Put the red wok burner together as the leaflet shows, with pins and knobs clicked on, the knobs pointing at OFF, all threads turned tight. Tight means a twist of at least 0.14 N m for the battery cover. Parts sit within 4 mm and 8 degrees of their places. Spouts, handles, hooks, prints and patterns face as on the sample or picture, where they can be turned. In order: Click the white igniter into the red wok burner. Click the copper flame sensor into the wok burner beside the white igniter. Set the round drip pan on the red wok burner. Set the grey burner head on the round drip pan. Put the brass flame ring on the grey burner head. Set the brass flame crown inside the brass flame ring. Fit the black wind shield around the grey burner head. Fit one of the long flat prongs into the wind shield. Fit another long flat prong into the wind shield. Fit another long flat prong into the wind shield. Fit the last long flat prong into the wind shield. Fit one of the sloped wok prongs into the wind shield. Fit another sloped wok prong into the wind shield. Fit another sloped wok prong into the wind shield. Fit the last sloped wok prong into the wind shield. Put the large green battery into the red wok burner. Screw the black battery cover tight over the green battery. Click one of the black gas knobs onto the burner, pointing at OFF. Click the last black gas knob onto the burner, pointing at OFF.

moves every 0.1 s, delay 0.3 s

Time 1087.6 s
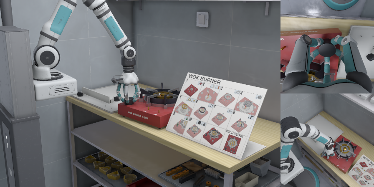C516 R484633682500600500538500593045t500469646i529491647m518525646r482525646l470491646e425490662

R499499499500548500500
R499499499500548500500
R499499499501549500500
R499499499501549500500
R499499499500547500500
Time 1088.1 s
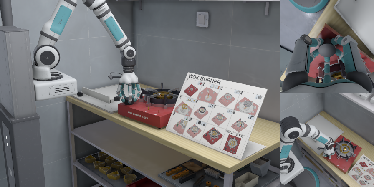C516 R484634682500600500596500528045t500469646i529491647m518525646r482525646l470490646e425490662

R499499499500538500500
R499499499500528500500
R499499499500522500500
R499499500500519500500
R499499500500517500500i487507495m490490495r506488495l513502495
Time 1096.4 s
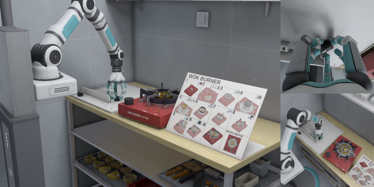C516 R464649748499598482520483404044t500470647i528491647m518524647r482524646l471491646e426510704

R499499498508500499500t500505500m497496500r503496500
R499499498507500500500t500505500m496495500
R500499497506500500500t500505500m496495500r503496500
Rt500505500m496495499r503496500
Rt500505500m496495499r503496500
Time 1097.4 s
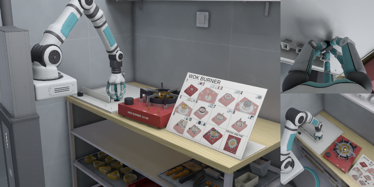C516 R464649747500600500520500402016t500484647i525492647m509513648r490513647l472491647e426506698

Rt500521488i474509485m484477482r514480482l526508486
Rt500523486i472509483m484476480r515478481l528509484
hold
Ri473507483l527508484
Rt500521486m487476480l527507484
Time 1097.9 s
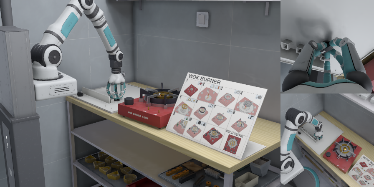C516 R464649747500600500520500402010t500486646i522494646m506511646r493511645l474492646e426506698

hold
R499494499
R499485499
R500472499i473506483m487476481r513479482
R500460498500499500500
R502449495500496500500
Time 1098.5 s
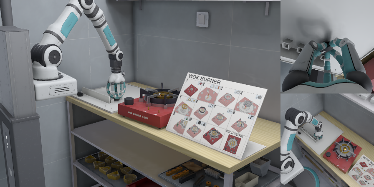C516 R464647747500600500520500402010t500486646i522494646m506511646r493511645l474492646e425504697

R505441489500493500500
R510440479500491500500
R516447466500490501500i473505483m488475481r512478483
R523461454500490501500
R528478445499490500500
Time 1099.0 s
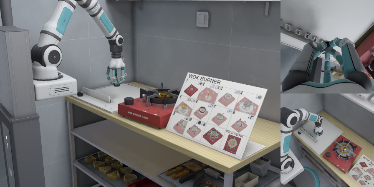C516 R466620743500600500529500404010t500486646i522493646m506511646r493511645l474493646e415492683

R530491440499490500500
R530497439499490500500t500522486m489476482l528506484
R530499438500490500500
R531500438500490500500
R531500438499490500500
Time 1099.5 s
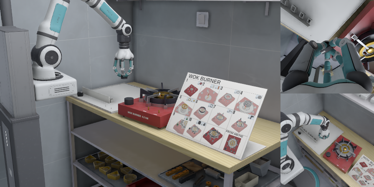C516 R480608714499600500546501411010t500486647i522493646m506510646r493510645l474492646e413486667

R531500438499490499500r511479484l528507483
R531500438499490499500
R531501438499490500500
R530506440499490500500
R529515442500491500500
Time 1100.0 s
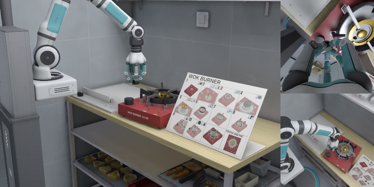C516 R497608682499600501562501422010t500486647i522493646m506510646r493510645l474492646e418486658

R522525455500493499500t500523485m490476483
R512536476499496499500
R504537492
R500529499i472506483r510479485
R499517500
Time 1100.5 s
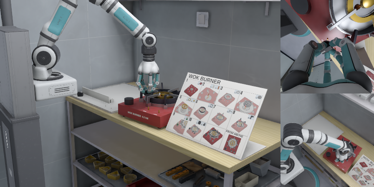C516 R510619656499600501573502431010t500486647i522493646m506510646r493510645l474492645e431492652

R499507500
hold
hold
Rm491476484l529506483
hold
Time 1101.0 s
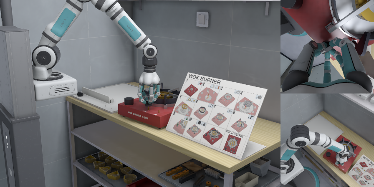C516 R510628656499600500573501431010t500486647i522493646m507510646r493510645l474492645e436495652

R499499500
R498499501
Rr509479485
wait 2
R500501499
R500503499501502501500
R500504498501503502500
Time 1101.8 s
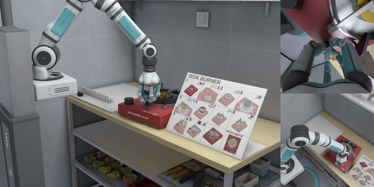C516 R510628657499600500573501431010t500486647i522493646m507510646r493510645l474492645e436495652

R500505498i472505482m492477484r508480486l529506482
R500505499
R499504500
R499503500
R499504499
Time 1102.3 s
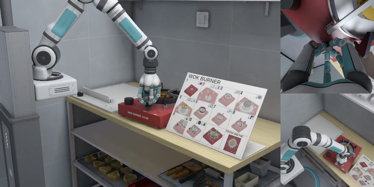C516 R510630656497600501571503429010t500486647i522493646m507510646r493510645l475492645e438496652

R499504499
R499504499
R499504500
R499504500
R499504500
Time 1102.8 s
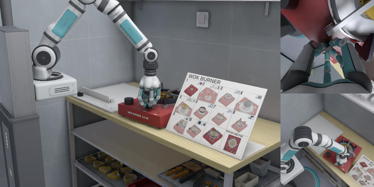C516 R510633656497600501571503429010t500486647i522493646m507510646r493510645l475492645e440498652

R499505499
R499506500t500523484i471505482m493477485r507480487l529505482
R499508500
R499510499
R499510499t500522486i473509483m484477479r515479481l527508485
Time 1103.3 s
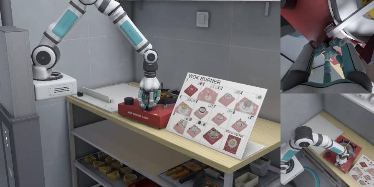C516 R510634656498600501571502429010t500486646i522493646m506510646r493510645l474492645e441498652

hold
R498510500
hold
Rt500523485i471509481m484475478r516477480l529509483
R499511499t500531477i462512469m479468465r521470467l538512472
R499512499t500531476i461512468m478467463r522469466l539512471
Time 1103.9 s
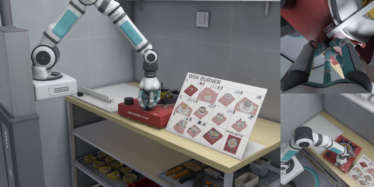C516 R510634656498600501571502430009t500486646i522493645m505510645r493510645l474492645e441499652

R498513499t500532476
R498514499
Rt500531476
hold
hold
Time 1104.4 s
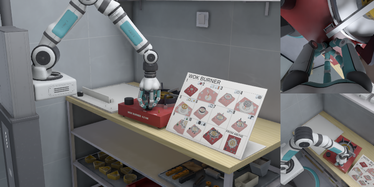C516 R510635656498600501571502430009t500486646i521494645m505510645r493510644l475493645e441499652

R499507500
R499503500
R499500499
R499498499
hold
R499498499
hold
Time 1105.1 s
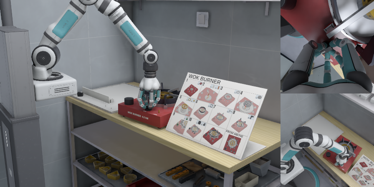C516 R510634656497600501571503430009t500486646i522494645m505510645r494510645l475493645e441498652

hold
Rt500517490i478506487m488481484r512482485l522506488
Rt500501500i499500500m500499500r500499500l501500500
R499499499t500499500i501500500m500501500r500501500l499500500
hold
Rt500500499m500500499r500500499
Rt500500499i500500499r500500499l500500499
Rt500495499i503499499m502503499r497503499l496499499
Rt500488499i509497500m509510499r493509500l490496500
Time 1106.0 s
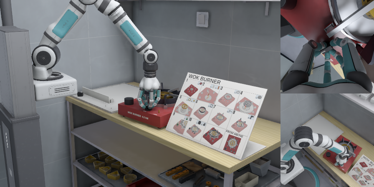C516 R510634656497600501571503429014t500483647i524493646m507513646r492512645l472492645e441498652

Rt500484500i514494501m513515500r491512502l487495502
Rt500489501i510496501m510511501r492510502l491496502
Rt500495501i504498501m506506502l496498501
Ri499500500l501500500
Ri497501500r498502500
Ri497501500r499501500l503501500
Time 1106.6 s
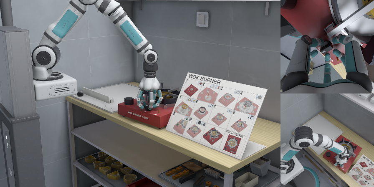C516 R510634656497600501571503429044t500468646i536489646m517525646r484523646l461488646e441498652

Ri497501500
Ri497501500l503501500
Ri497501500l503501500
R499500500l503501500
Rl503501500
Rl503501500
R499494500l503501500
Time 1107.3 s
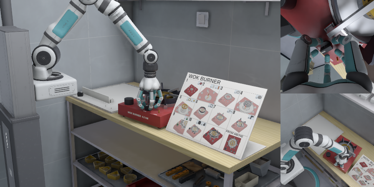C516 R510634656497600501571502429047t500468647i531490646m519526647r482525646l465489646e441498652

R499485499l503501500
R500473499
R499462499
R494458505500496500500
R485462515501488500500
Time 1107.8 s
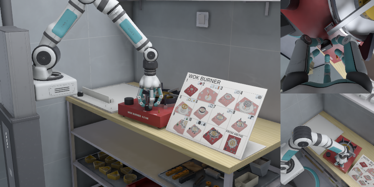C516 R510628656497600501571502429047t500468647i530490646m519526647r482525646l469490646e437496652

R478472524501479500500
R474484529501470499500
R472493530501465499500
R471497530501464499500
R471498530501464499500
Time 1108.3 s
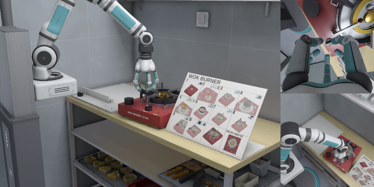C516 R502612665498600501588502453047t500468647i530490646m519526647r482525646l470490646e422488654

R471499530501464499500
R470499530501464499500
R471499530501464499500
R471499530501464499500
R471500530501464499500
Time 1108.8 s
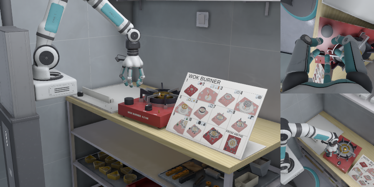C516 R486611682500600501598500520047t500468647i530490646m519526647r482525646l470490646e411484657

R471500530501464498500
R471499530501464498500
R471499530501464499500
R472499530501464499500
R472499530500464499500
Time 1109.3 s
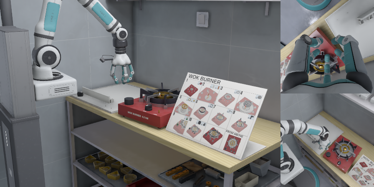C516 R471611699502600502564497577047t500468647i530490646m519526647r482525646l470490646e403482659

R471499530500464498500
R472500530500464498500
R472499530500464498500
R472499530500464499500
R471499530500465499500
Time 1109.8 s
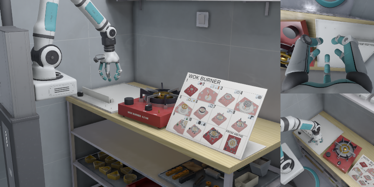C516 R456611716503600503501497600047t500468647i530490646m519526647r482525646l470490646e398482660

R471499530500465498500
R472499529500464498500
R472500529500464498500
R472500530499464498500
R472499530499464498500
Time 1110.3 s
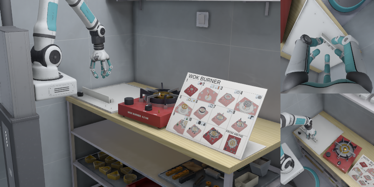C516 R440611733505600504438499578047t500468647i530490646m519526647r482525646l470490646e396482664

R472499529499464498500
R472499529499464498500
R471499530499464497500
R471500530499464497500
R472503529499464498500
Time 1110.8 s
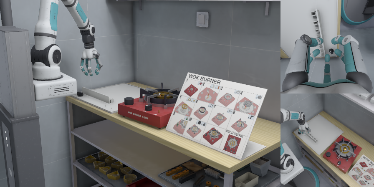C516 R426611748506600505404504528047t500468647i530490646m519526647r482525646l470490646e396483670

R473507529499464498500
R474513528499465497500
R477520524498465497500
R480527520498464497500
R486533515499466498500
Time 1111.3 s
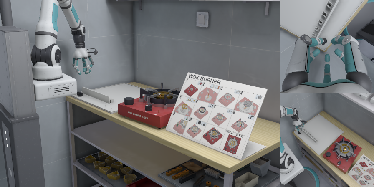C516 R410614766508600506411510456047t500468647i530490646m519526647r482525646l470490646e393488684

R491536509499470498500
R495528504499478498500
R497513500
R499502499501498500500
hold
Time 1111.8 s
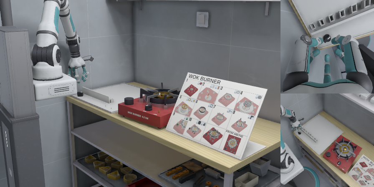C516 R403631774509599507450510414047t500468647i530490646m519526647r482525646l470490646e392495699

R501499498500500500500
hold
R500503499
R500510499500499500500
R500512499500498500500
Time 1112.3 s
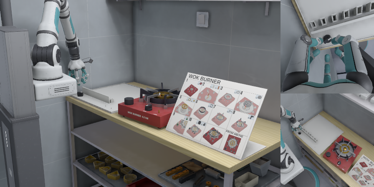C516 R403632774509599507452511413047t500468647i530490646m519526647r482525646l470490646e392496699

hold
R500500499
hold
hold
hold
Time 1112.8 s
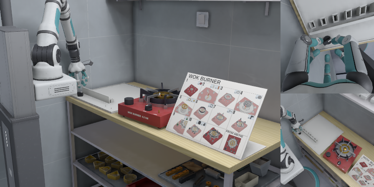C516 R403636774509599507453510412047t500468647i530490646m519526647r482525646l470490646e392497702

hold
R500499498
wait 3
R500507499
R500515499
R500522499
R500524499
R500521499
R500515499
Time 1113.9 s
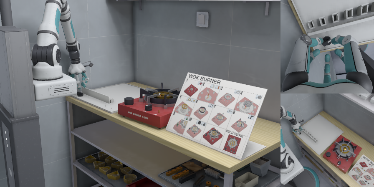C516 R403640774509599507453510412047t500468647i530490646m519526647r482525646l470490646e392500705

R500508499
hold
hold
R500499499499500501500t500501500i499500500m499498500r501499500l501500500
R501499499498500502500t500505500i496501500m497496500r503496500l504501500
